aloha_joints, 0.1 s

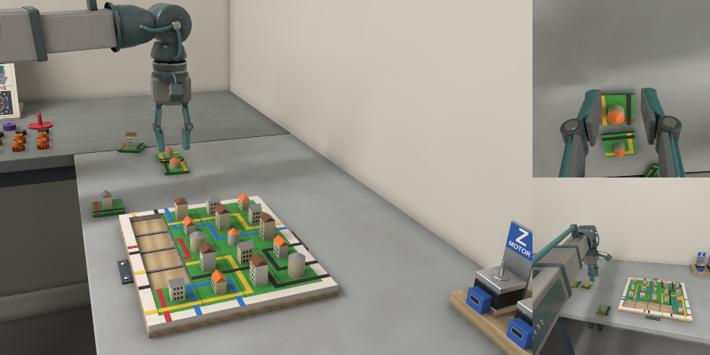R joints -10 92 98 98 0 -93 102, 696 108 84, 0 0 -100, -100 4 0, 36. Torso joints 594. Base. Camera 522 -851 404, 34 86 -38, 93 -35 2
[-0.167, 1.614, 0.098, 0.098, -0.002, -1.618, 1.781, 0.38, 0.594, 0.000, 0.000, 0.000]

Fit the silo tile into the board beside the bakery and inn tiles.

[-0.250, 1.610, 0.109, 0.109, -0.002, -1.613, 1.870, 0.38, 0.594, 0.000, 0.000, 0.000]
